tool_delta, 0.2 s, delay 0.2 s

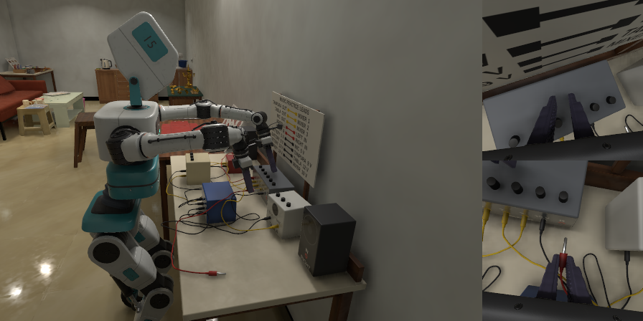R 63 597 1190, 25 97 6, 26 -1 -97, 14. L 183 564 1349, 32 93 -20, 2 -22 -98, 23. Base. Camera 696, 1 36 93, 100 -4 0

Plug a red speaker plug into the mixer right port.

R507492553500500504486 L500501500 B500500500
